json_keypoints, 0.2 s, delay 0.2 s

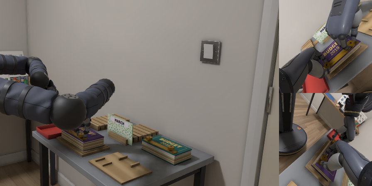R 470 -112 76, 0 0 -100, -41 91 0, 10, tips 15 29 124, 16 64 125, 7 43 68, -10 41 61, -21 40 55. L 449 6 76, 0 -2 -100, -100 0 0, 9, tips 15 -30 124, 16 -64 125, 7 -45 64, -10 -42 57, -22 -41 52. Base. Camera 104 -1150 482, 50 84 -21, 86 -51 4
{"right": {"points": [470.6, -112.2, 195.8, 476.5, -125.6, 75.8, 464.3, -98.6, 75.8], "thumb": [14.8, 29.2, 124.4], "index": [15.6, 63.9, 125.3], "middle": [6.6, 43.5, 68.4], "ring": [-9.9, 41.2, 60.9], "little": [-21.4, 40.0, 55.1]}, "left": {"points": [449.2, 8.2, 196.4, 434.2, 6.1, 76.5, 463.2, 6.2, 76.3], "thumb": [14.7, -30.0, 124.3], "index": [15.6, -63.7, 124.9], "middle": [6.9, -44.5, 63.8], "ring": [-10.3, -42.3, 56.9], "little": [-22.0, -41.1, 51.6]}, "base": [0.0, 0.0, 0.000]}

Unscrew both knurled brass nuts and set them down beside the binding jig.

{"right": {"points": [470.9, -112.3, 196.0, 482.4, -118.5, 76.0, 458.5, -105.3, 76.1], "thumb": [14.7, 29.8, 124.4], "index": [15.4, 62.6, 125.6], "middle": [6.6, 44.2, 67.8], "ring": [-9.8, 40.9, 60.3], "little": [-21.6, 40.2, 53.9]}, "left": {"points": [449.0, 6.7, 195.8, 440.8, -0.1, 75.9, 456.7, 11.9, 75.7], "thumb": [15.2, -32.9, 124.3], "index": [15.2, -61.9, 124.9], "middle": [5.9, -44.7, 63.4], "ring": [-10.3, -42.6, 56.5], "little": [-22.1, -41.0, 51.2]}, "base": [0.1, 0.0, 0.000]}
